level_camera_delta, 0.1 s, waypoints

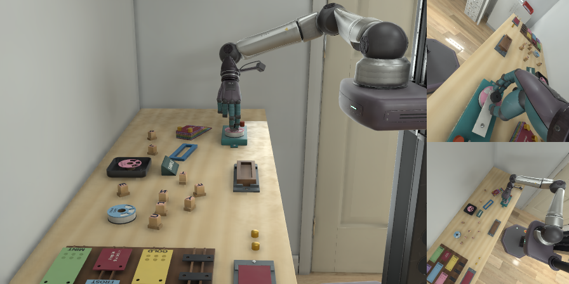R 64 453 1545, -1 100 1, -4 1 -100, 33, tips 15 23 124, 24 70 125, 6 71 125, -10 41 65, -22 40 58. Base. Camera 516, 0 32 95, 100 1 0

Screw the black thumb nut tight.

R500499499500376499501t500500500i500501500m500500500r500500500l500499501 B500500500
